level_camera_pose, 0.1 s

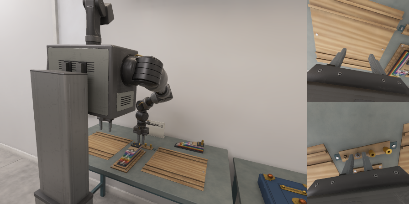R -58 554 1130, 0 100 0, 93 0 -37, 25. L -321 464 1121, 0 100 0, 93 0 -37, 68. Base. Camera 1437, 1 21 98, 100 -7 0
R486638533500600500593500463025 L420616530500600500593500463068 B500500500

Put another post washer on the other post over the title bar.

R486640533500600500593500463025
